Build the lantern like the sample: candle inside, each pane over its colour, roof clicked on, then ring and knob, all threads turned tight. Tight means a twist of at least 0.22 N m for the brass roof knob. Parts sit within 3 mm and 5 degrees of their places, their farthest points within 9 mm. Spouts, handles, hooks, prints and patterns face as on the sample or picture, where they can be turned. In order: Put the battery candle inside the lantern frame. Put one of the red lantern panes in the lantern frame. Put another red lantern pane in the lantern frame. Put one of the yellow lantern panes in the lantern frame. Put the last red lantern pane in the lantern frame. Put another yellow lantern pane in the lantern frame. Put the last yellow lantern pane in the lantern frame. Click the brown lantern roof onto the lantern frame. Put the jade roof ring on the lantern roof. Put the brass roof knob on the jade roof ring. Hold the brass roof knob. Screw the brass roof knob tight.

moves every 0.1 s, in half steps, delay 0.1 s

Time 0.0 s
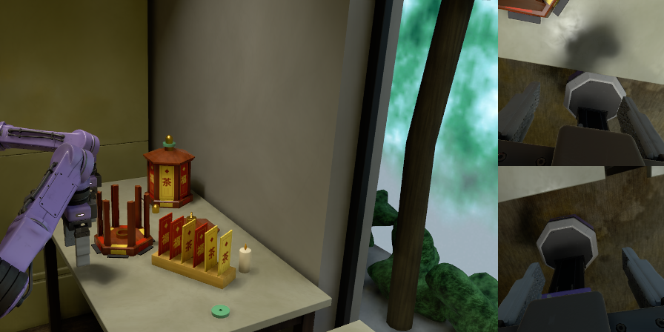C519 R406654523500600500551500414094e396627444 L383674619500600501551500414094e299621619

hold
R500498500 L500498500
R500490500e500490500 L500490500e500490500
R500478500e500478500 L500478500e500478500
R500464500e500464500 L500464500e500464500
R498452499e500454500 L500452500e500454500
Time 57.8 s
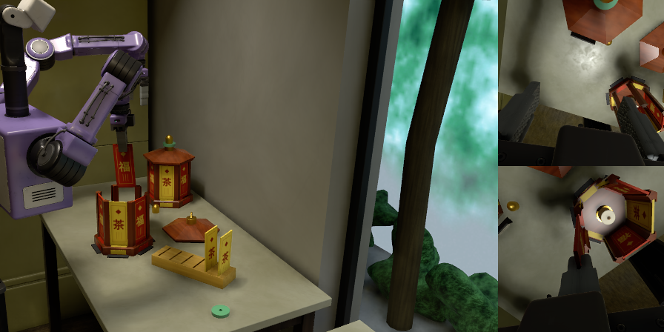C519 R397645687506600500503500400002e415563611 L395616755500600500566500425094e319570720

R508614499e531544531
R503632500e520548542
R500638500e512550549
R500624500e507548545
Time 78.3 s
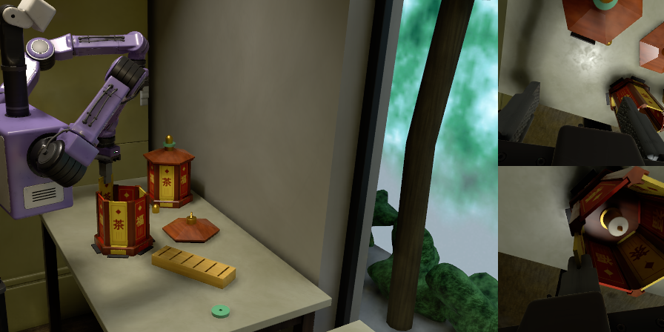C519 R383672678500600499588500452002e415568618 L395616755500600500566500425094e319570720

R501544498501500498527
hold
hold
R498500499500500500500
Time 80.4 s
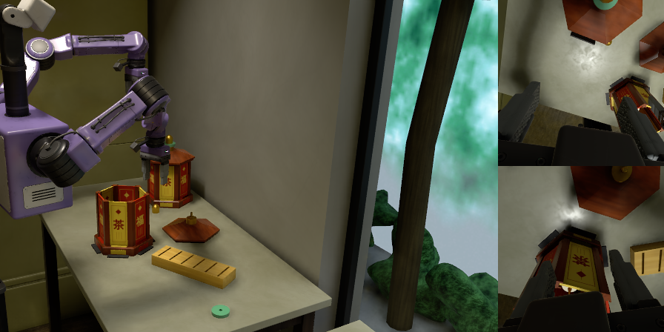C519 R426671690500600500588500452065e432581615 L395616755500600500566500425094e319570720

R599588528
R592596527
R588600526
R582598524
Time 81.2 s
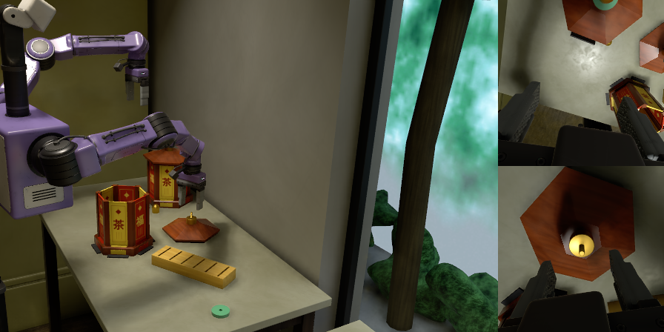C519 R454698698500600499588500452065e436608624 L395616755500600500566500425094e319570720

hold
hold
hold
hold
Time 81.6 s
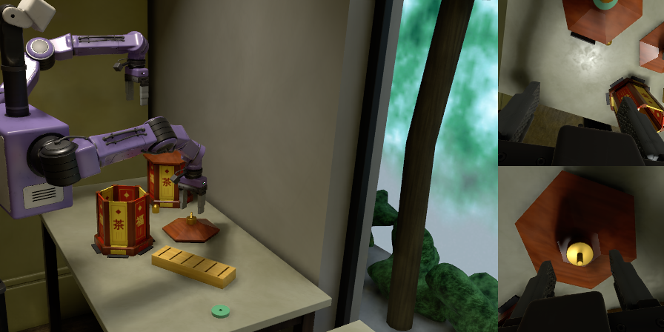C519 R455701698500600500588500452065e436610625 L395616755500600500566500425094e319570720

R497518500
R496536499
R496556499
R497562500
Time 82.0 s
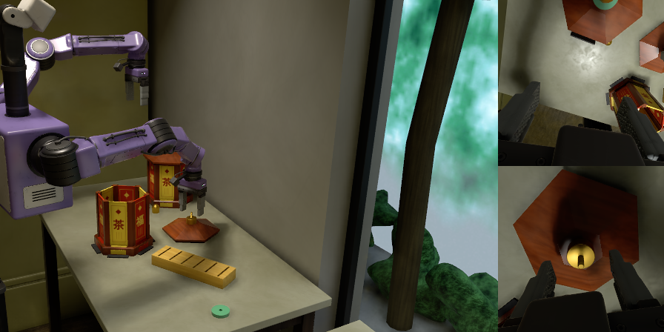C519 R455704698500600500588500452065e436611625 L395616755500600500566500425094e319570720

R499552502
R499536502
R500518500
hold
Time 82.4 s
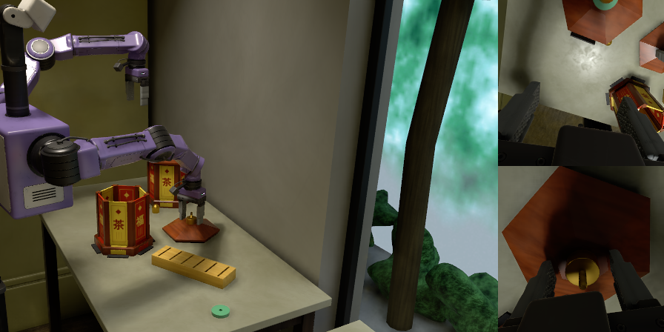C519 R455712699500600500588500452065e434617627 L395616755500600500566500425094e319570720

hold
R500500500500500500460
R500500500500500500460
R500500500500500500461
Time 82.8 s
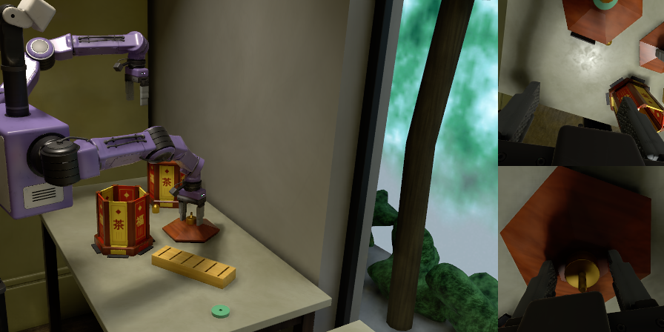C519 R455712699500600500588500452063e434618627 L395616755500600500566500425094e319570720

hold
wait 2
R498480499500496500500
R497456497500492500500
R493414496500482500500
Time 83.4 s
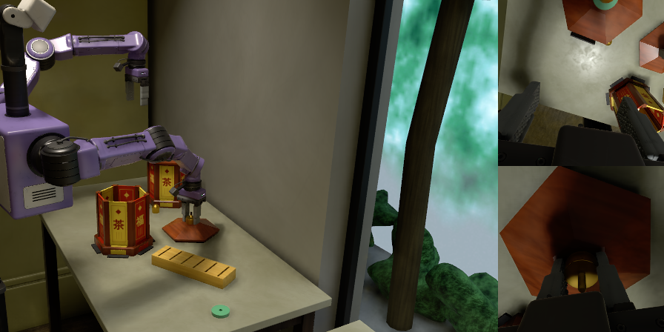C519 R454712698500600500588500453036e434618627 L395616755500600500566500425094e319570720

R486382491500472500500e518418468
R481358489500462500500e519410461
R476350488500458500500
R476348488500458500500
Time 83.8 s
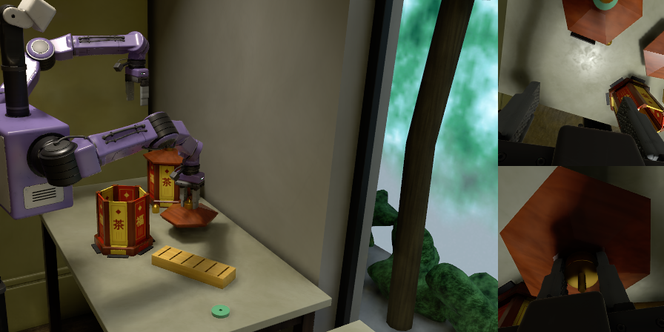C519 R452694697501600500594500467036e437606623 L395616755500600500566500425094e319570720

R475350487499458502500
R464356483499458502500e499426457
R448368475499458502500
R421402461500458500500
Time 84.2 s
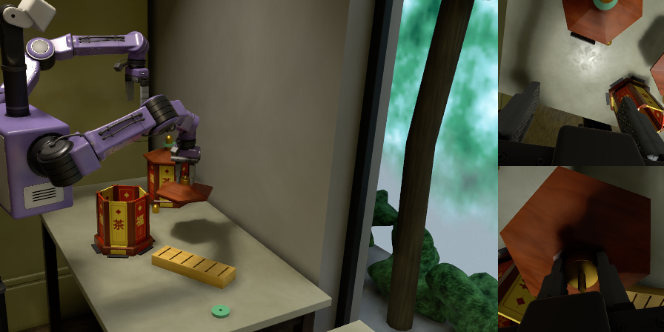C519 R448670695500600500599500490036e438592616 L395616755500600500566500425094e319570720

R397436446500458500500
R376468436500458500500e499448445
R367486432500458500500e498458452
R364494432499458502500e498468459
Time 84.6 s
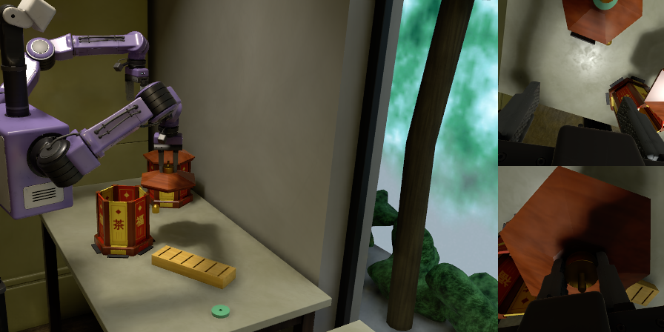C519 R432660687501600501599499513036e437582607 L395616755500600500566500425094e319570720

R366498430499458502500e493470468
R366498430499458502500e491472477
R371500433500458500500e489476485
R394510446500464500500
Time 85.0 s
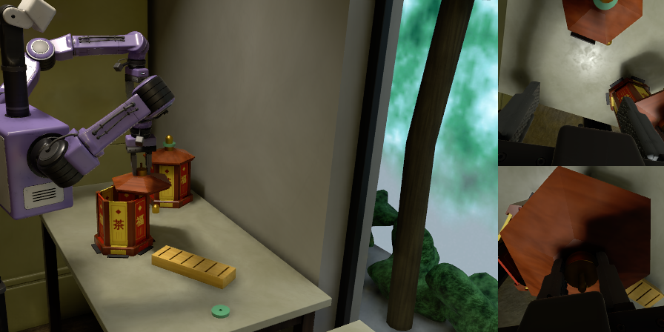C519 R411660676500600501594499535036e437576601 L395616755500600500566500425094e319570720

R425520462499472502500
R460520480499484502500
hold
hold
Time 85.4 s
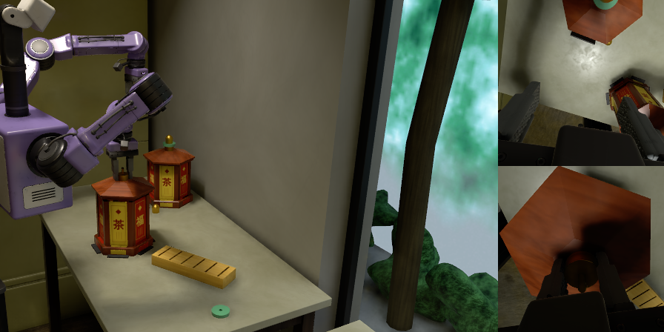C519 R399662670500600500588499548036e435575601 L395616755500600500566500425094e319570720

hold
hold
hold
hold
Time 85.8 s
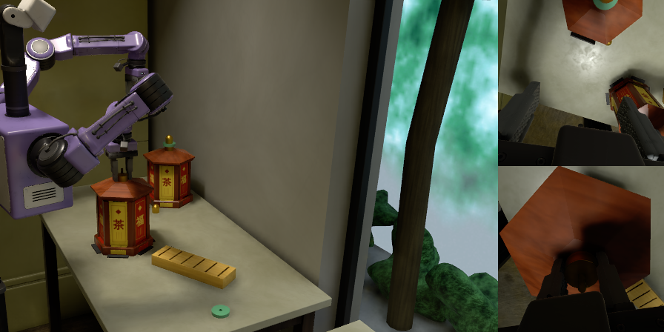C519 R399663669500600500587500549036e435575601 L395616755500600500566500425094e319570720

R500504500
R500510500
R500516500
R500518500
R500520500
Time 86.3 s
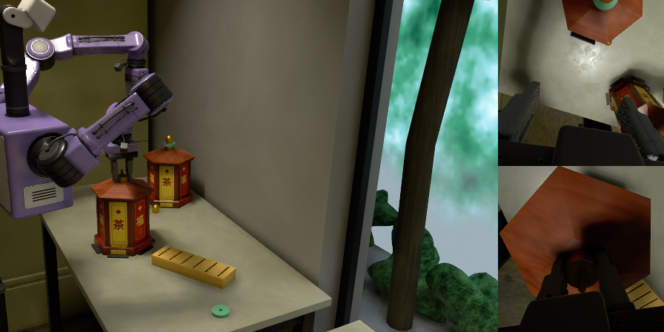C519 R399664670500600500587500549036e436575602 L395616755500600500566500425094e319570720

R498522499
R498524499
R498528499
R500538500
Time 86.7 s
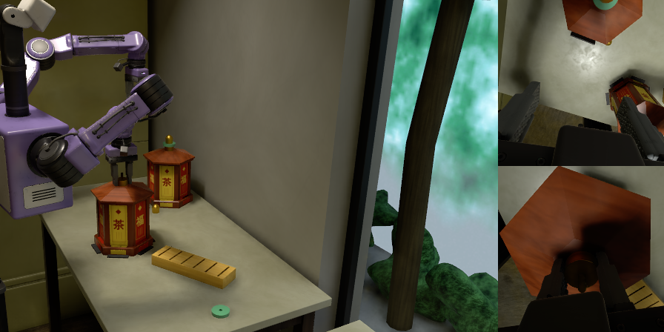C519 R399667670500600500587499549036e436576603 L395616755500600500566500425094e319570720

R500546500
R498546499
R498544499
R498532499e506516508
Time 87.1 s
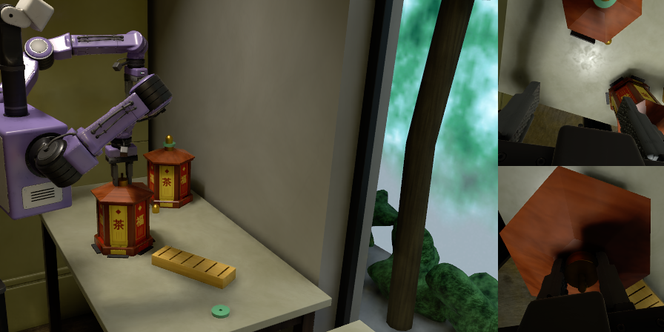C519 R399667670500600501587499549036e436576604 L395616754500600500566500425094e319570720

R498518499
R498506499
R498496499
R498494499
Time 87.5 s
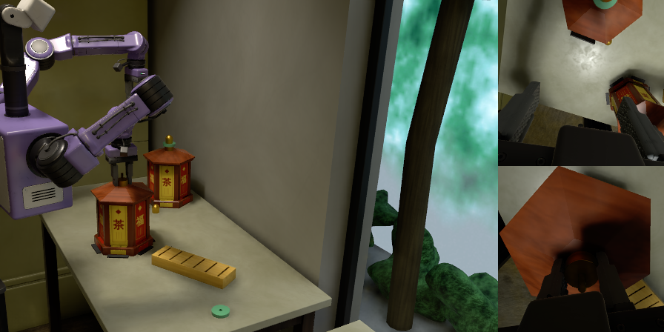C519 R399667670500600501587499549036e436576603 L395616755500600500566500425094e319570720

hold
hold
hold
hold
R498496499500500500523
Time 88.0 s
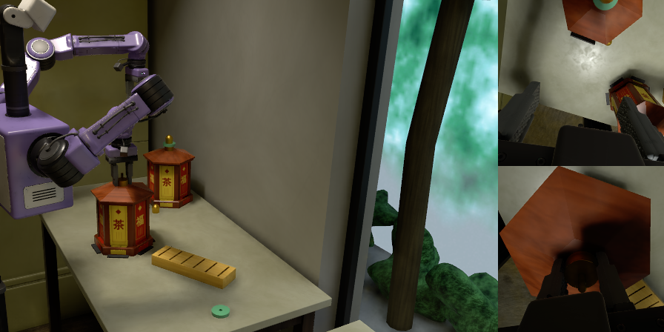C519 R399667670500600501587499549036e436576603 L395616755500600500566500425094e319570720

hold
hold
hold
R500498500
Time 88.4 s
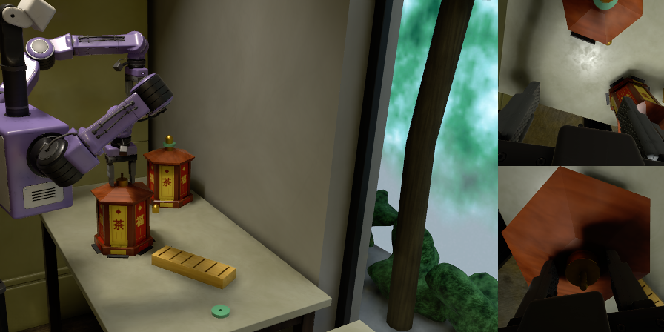C519 R399666669500600501587499549059e436576603 L395616755500600500566500425094e319570720

R502482501
R501460498
R511432486e500480459
R527416468500498500500e508478434
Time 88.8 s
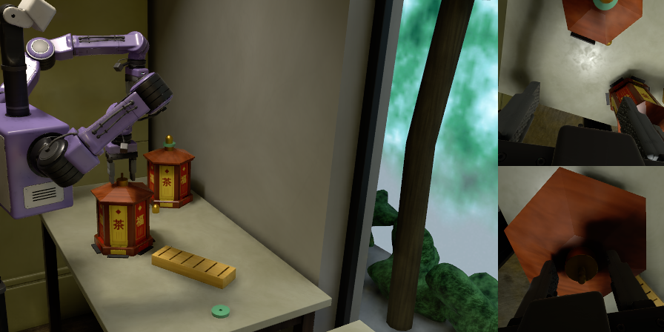C519 R399664670500600501587499549059e435575602 L395616755500600500566500425094e319570720

R553432440e521490406
R575464416500498500518e532504386
R589502402e540526380
R591528399e540540380
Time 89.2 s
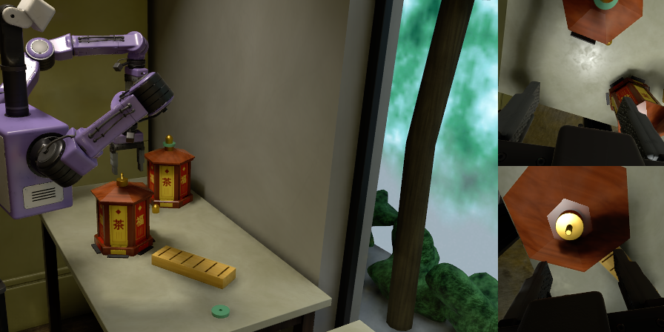C519 R407653660500600501587499550077e438572589 L395616755500600500566500425094e319570720

R590546401e536554384
R586558402e529562386
R585564404497498500500e524570390
R585568404e517578389
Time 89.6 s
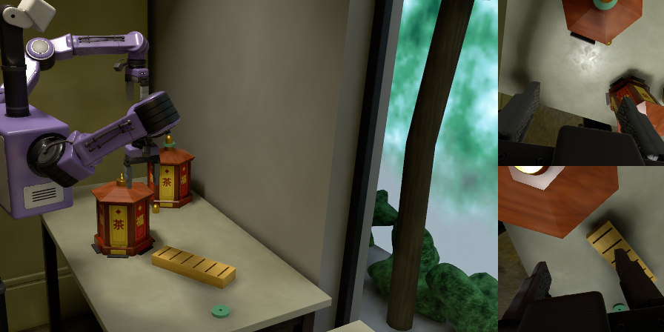C519 R420659647500600502587499550077e444580569 L395616755500600500566500425094e319570720

R586570402
R586570402
R586570402
R585568404
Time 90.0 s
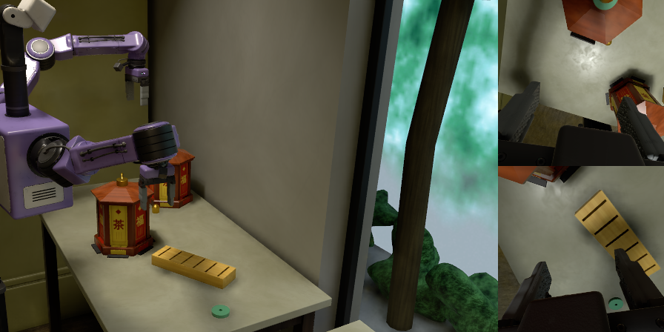C519 R436670630500600501586500551077e446593551 L395616755500600500566500425094e319570720

R585568404
R585568404498498499500
R585570404
R585570404
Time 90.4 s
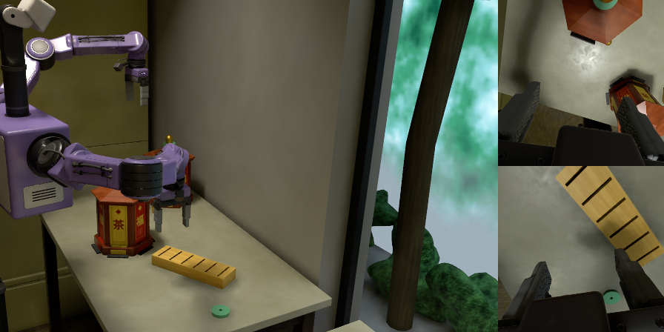C519 R448680617500600501586500551077e441609534 L395616755500600500566500425094e319570720

R585570404
R585570404
R586570402
R586570402
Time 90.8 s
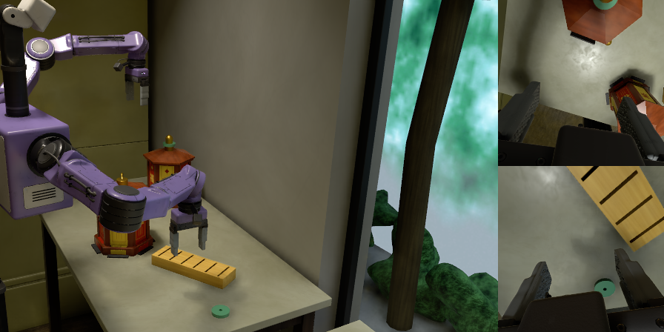C519 R464692600500600501586500551077e433624523 L395616755500600500566500425094e319570720

R586568402498498499500
R586568402
R586568402
R582568407
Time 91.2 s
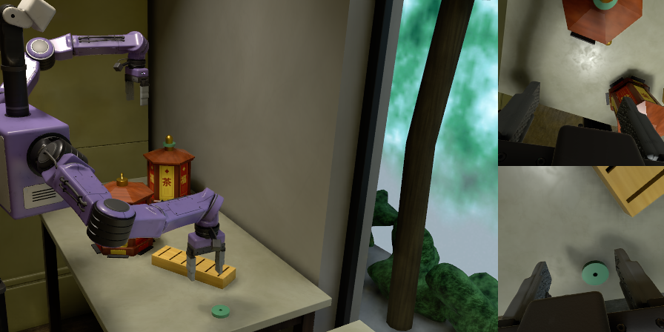C519 R476701587499600501586500552077e427631520 L395616755500600500566500425094e319570720

R566562427
R542554452
R522536474
R509520489
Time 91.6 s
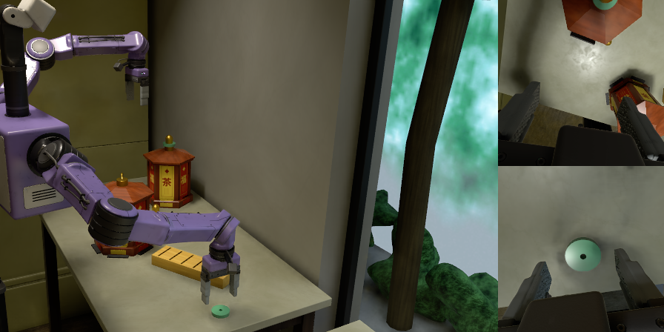C519 R487712574499600501585500552077e428631520 L395616755500600500566500425094e319570720

hold
hold
hold
R501512498
R500526500
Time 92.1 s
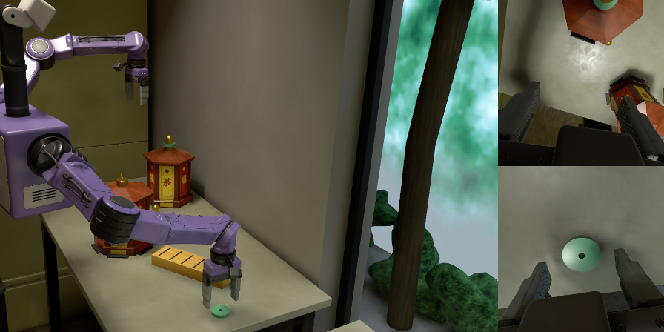C519 R488714573500600500585500552077e429630521 L395616755500600500566500425094e319570720

R500540500
R502544501
R503536500
R501524498
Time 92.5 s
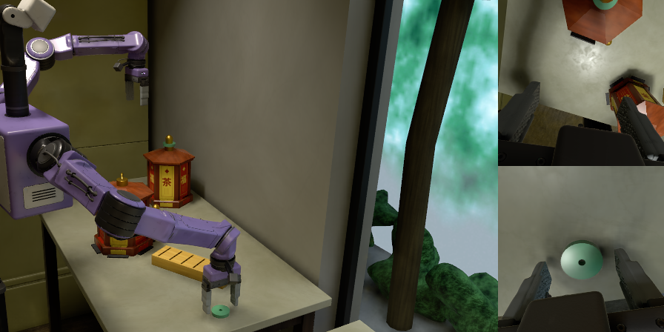C519 R488719573500600500585500552077e432626523 L395616755500600500566500425094e319570720

hold
hold
hold
R500500500500500500469
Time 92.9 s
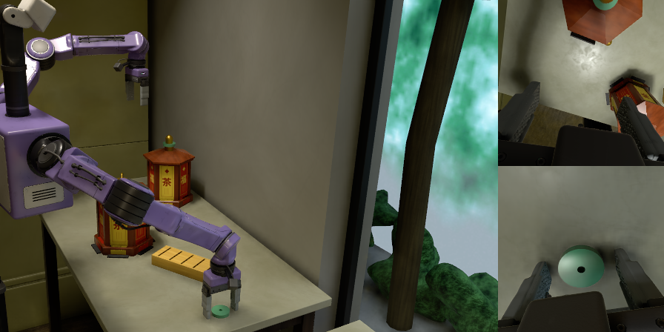C519 R488722573500600500585500552077e436621526 L395616755500600500566500425094e319570720

hold
hold
hold
hold
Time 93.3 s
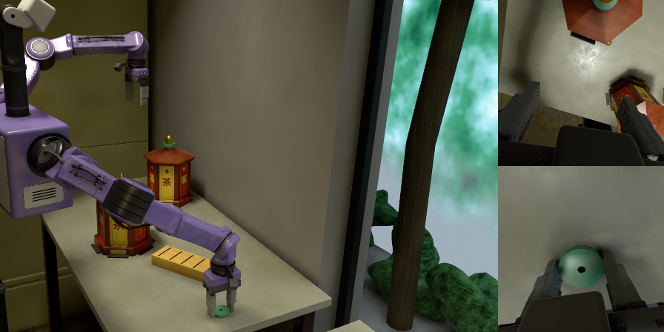C519 R488722573500600500585500552051e436621526 L395616755500600500566500425094e319570720

hold
R496482505
R487464513
R465442539
R442430561
R425422581
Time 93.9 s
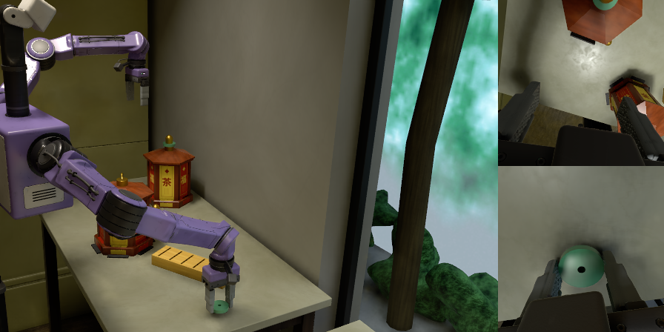C519 R487718575500600501585500552051e431628522 L395616755500600500566500425094e319570720

R416422592
R412424596
R410426597
R410426597
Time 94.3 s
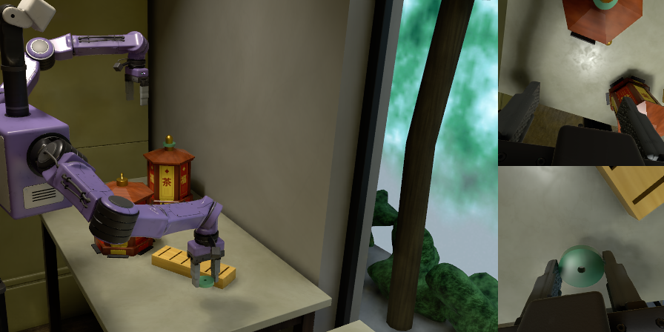C519 R474706589501600500585499552051e429629521 L395616755500600500566500425094e319570720

R410426597
R410426597
R408426598
R408426598
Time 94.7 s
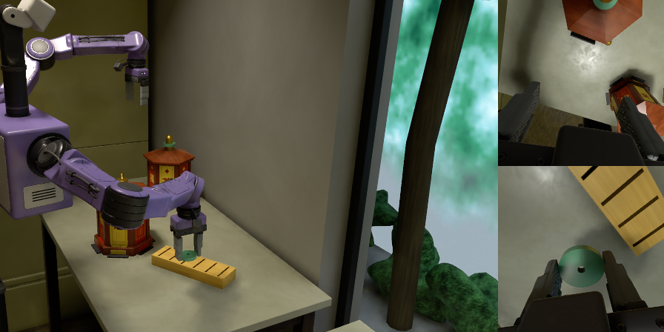C519 R460694604501600500585499552051e435621525 L395616755500600500566500425094e319570720

R408428598
R408428595
R408428595
R410426597
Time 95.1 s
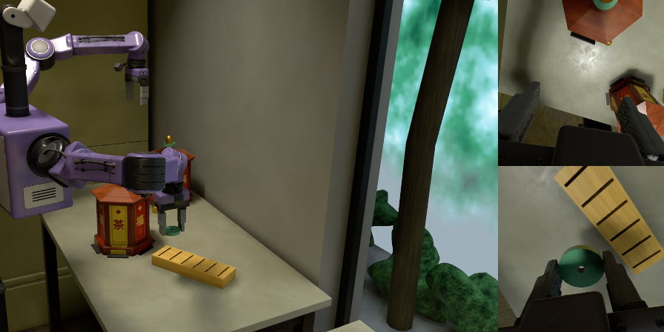C519 R446682619501600500585499552051e444604538 L395616755500600500566500425094e319570720

R408426598
R408426598
R408426598
R408426598e478422614
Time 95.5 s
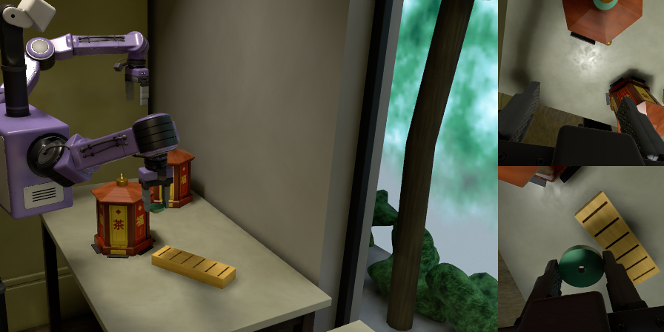C519 R432670634501600500585499552051e446587557 L395616755500600500566500425094e319570720

R408426598e471432614
R407428600e465440611
R407434600e458446611
R403452604e453458617
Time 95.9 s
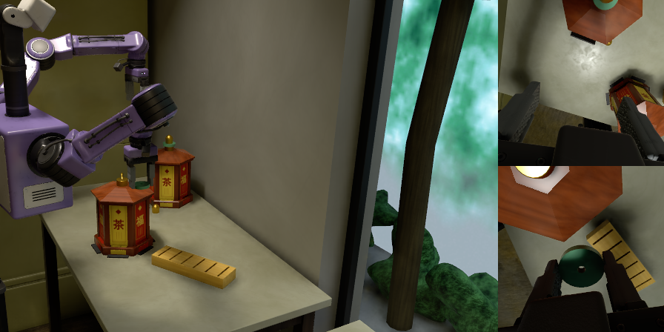C519 R419659648501600500585499552051e441575575 L395616755500600500566500425094e319570720

R405474603e450472620
R420502584e460488605
R443520559
R468522533
